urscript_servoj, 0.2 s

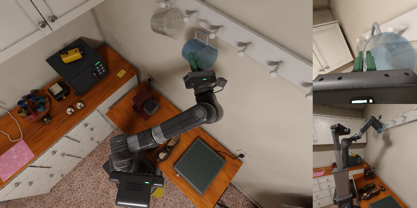R joints 121 21 27 97 81 147, 18 -509 963, 82 -53 20, -48 -84 -26, 7. Torso joints 540. Camera -160 -112 1450, 27 -30 -92, -73 -69 1
servoj([2.1119, 0.3605, 0.4712, 1.7010, 1.4092, 2.5608])
rq_move(238)
set_torso([0.540])

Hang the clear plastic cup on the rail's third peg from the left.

servoj([2.1091, 0.3710, 0.4593, 1.7002, 1.4062, 2.5609])
rq_move(255)
